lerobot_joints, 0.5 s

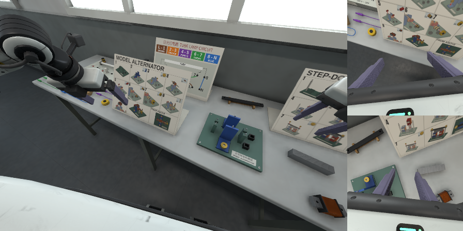R joints 125 72 -116 116 -98 82 86, 475 -378 186, 36 -14 -92, -66 -74 -14, 58. L joints 89 79 -73 130 -101 90 60, 429 342 192, 41 7 -91, 18 -98 0, 128. Torso joints 328. Base. Head 12 48. Camera 147 16 495, 65 14 -75, 21 -98 0
{"right_j1.pos": 124.5, "right_j2.pos": 71.9, "right_j3.pos": -115.5, "right_j4.pos": 116.4, "right_j5.pos": -97.7, "right_j6.pos": 82.2, "right_j7.pos": 86.5, "right_grip.pos": 45, "left_j1.pos": 89.4, "left_j2.pos": 78.9, "left_j3.pos": -72.9, "left_j4.pos": 129.7, "left_j5.pos": -100.8, "left_j6.pos": 90.5, "left_j7.pos": 59.6, "left_grip.pos": 100, "t1.pos": 327.7, "forward.pos": 0.0, "left.pos": 0.0, "turn_left.pos": 0.0, "pan.pos": 12.3, "tilt.pos": 48.3}

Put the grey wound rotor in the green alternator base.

{"right_j1.pos": 127.7, "right_j2.pos": 92.6, "right_j3.pos": -111.6, "right_j4.pos": 117.4, "right_j5.pos": -103.6, "right_j6.pos": 94.3, "right_j7.pos": 34.2, "right_grip.pos": 45, "left_j1.pos": 89.5, "left_j2.pos": 78.9, "left_j3.pos": -72.8, "left_j4.pos": 129.7, "left_j5.pos": -100.8, "left_j6.pos": 90.6, "left_j7.pos": 59.6, "left_grip.pos": 100, "t1.pos": 327.6, "forward.pos": -0.1, "left.pos": 0.0, "turn_left.pos": 0.0, "pan.pos": 12.3, "tilt.pos": 48.3}
